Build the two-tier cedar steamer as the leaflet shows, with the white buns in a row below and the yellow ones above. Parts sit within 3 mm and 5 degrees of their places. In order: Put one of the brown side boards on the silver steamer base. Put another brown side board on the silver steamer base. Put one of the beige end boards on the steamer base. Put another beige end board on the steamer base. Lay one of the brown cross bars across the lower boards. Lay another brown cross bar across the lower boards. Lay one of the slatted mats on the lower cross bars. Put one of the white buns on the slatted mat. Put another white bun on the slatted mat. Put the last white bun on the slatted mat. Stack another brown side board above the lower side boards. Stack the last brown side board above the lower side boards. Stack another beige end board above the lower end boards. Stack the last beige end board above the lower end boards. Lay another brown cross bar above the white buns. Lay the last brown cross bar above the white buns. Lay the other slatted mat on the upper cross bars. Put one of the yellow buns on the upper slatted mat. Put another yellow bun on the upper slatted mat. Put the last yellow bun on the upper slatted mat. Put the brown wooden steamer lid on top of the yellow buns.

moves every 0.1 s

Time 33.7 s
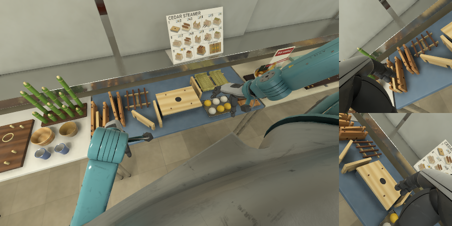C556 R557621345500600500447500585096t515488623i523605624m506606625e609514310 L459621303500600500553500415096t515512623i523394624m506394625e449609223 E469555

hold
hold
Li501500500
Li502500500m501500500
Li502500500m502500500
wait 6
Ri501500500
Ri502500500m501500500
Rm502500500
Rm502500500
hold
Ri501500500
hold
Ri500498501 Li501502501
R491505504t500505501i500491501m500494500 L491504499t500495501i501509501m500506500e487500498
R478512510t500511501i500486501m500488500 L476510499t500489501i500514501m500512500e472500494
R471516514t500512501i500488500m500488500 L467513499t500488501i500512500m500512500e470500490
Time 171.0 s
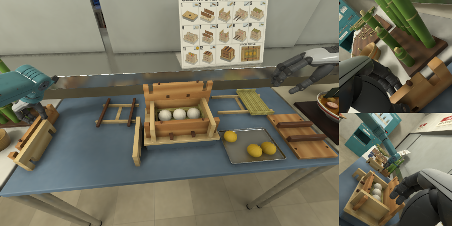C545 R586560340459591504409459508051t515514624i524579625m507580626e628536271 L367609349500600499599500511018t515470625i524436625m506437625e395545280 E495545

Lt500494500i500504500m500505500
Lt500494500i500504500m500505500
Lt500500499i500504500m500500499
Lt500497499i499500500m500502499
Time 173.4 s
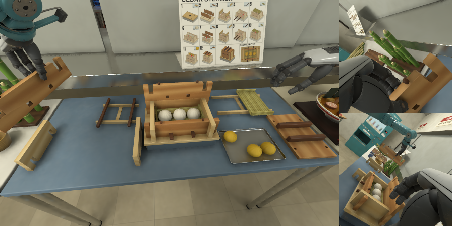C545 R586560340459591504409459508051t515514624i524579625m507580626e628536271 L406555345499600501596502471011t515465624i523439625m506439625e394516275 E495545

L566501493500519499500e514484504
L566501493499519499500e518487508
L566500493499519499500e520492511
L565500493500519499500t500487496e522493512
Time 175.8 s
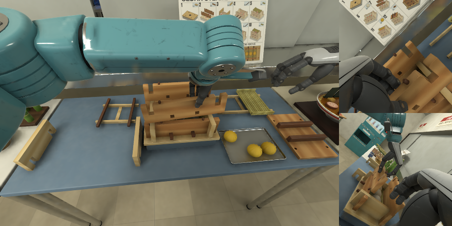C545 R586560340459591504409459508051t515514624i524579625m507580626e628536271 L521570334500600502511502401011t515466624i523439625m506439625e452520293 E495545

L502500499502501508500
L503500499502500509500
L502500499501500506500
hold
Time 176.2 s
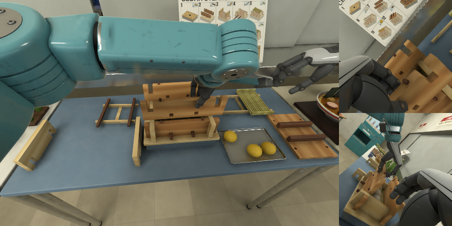C545 R586560340459591504409459508051t515514624i524579625m507580626e628536271 L522570334490599504509505401011t515466624i523439625m506439625e456519292 E495545

hold
hold
L500501500
L500503500
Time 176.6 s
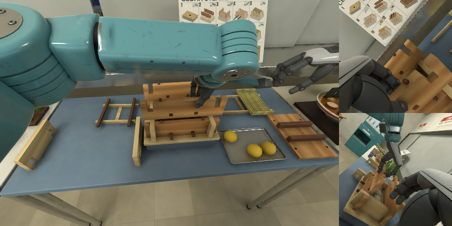C545 R586560340459591504409459508051t515514624i524579625m507580626e628536271 L522570334490599504509505401011t515466624i523439625m506439625e456519292 E495545

L500505500e498508502
L500505500e499511503
L500505500t500488496i500506498e500508502
L500506500e500505501
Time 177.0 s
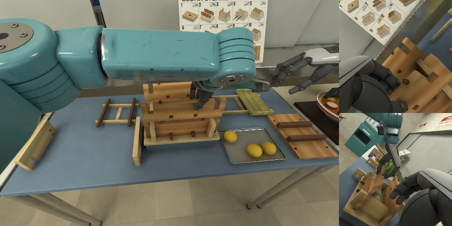C545 R586560340459591504409459508051t515514624i524579625m507580626e628536271 L522573334490599504509505401011t515466624i524439625m506439625e456523293 E495545

L500505500e500505501
L500505500e500504501
L500505500e500501500
L500505499e499501500
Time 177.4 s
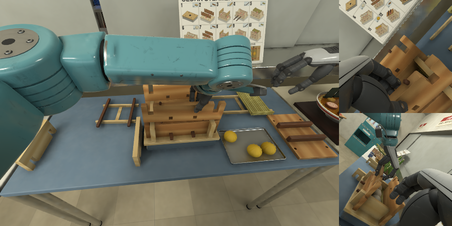C545 R586560340459591504409459508051t515514624i524579625m507580626e628536271 L522575334490599504510505401011t514466624i524440625m506439625e456525294 E495545

L500506499
L500507500
L499506501
L499499500
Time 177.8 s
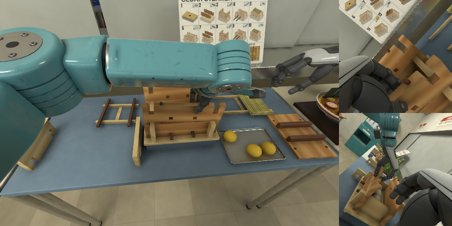C545 R586560340459591504409459508051t515514624i524579625m507580626e628536271 L522576334490599504509505401011t514466624i524440625m506439625e456525294 E495545

hold
L499500500
hold
hold
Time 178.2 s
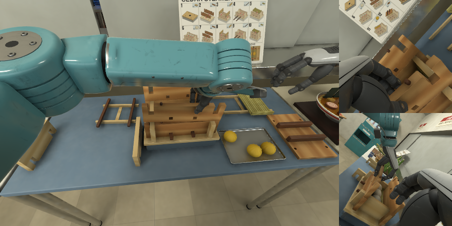C545 R586560340459591504409459508051t515514624i524579625m507580626e628536271 L522576334490599504509505401011t514466624i524440625m506439625e456525294 E495545

hold
L497495500500499499500
L497489500499499498500
L497486501499498497500
L498487501499498497500
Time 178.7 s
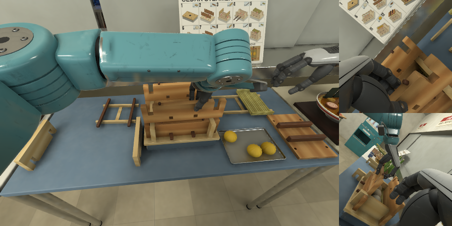C545 R586560340459591504409459508051t515514624i524579625m507580626e628536271 L521572334493600503511504401011t514466624i524440625m506439625e455524294 E495545

L499492500499498498500
L500496500
L500499500
hold
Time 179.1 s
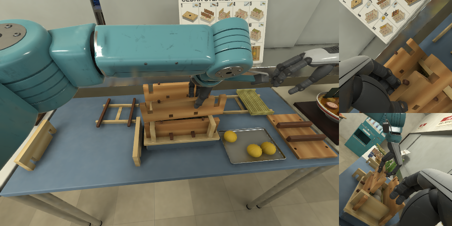C545 R586560340459591504409459508051t515514624i524579625m507580626e628536271 L521570334495600502513503401011t514466624i524440625m506439625e454523294 E495545

L500500500500500501500
L501500500501500504500
L502500500501499507500
hold
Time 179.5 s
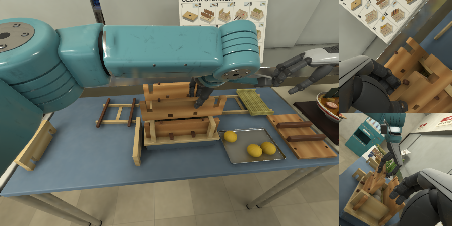C545 R586560340459591504409459508051t515514624i524579625m507580626e628536271 L521570334488599503514504401011t514466624i524440625m506439625e457523293 E495545

hold
hold
hold
L501502500
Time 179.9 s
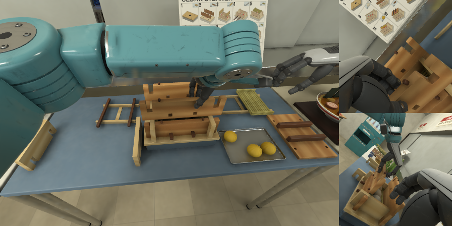C545 R586560340459591504409459508051t515514624i524579625m507580626e628536271 L521570334488599503514504401011t514466624i524440625m506439625e458523293 E495545

L501504500
L500505499
L500505499
L500506500
